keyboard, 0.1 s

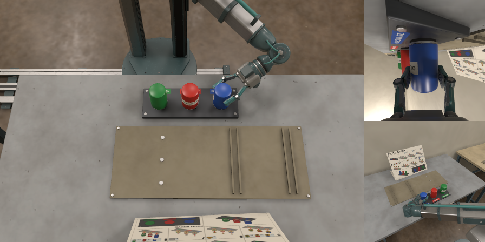R 115 1091 604, -81 34 -47, 50 0 -87, 57. Base. Camera 1167, -2 91 42, 100 2 0

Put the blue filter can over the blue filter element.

> z17
